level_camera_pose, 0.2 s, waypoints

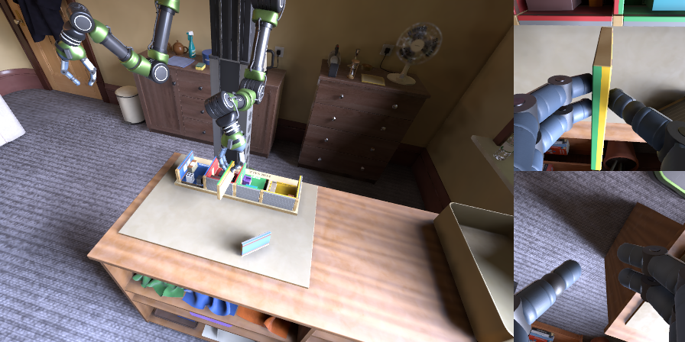R -675 446 964, 0 100 0, 95 0 31, 30, tips 0 -24 146, 12 23 146, -12 23 147. L -55 609 672, -12 98 -16, 94 6 -35, 7, tips 0 13 145, 12 -11 146, -12 -10 146. Base. Camera 825, 6 68 73, 100 -8 0
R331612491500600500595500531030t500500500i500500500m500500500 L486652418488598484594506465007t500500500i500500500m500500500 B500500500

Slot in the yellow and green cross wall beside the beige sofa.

R331612491500600500595500531029 L504648430488598484594506468000t500490496i500506497m500508497
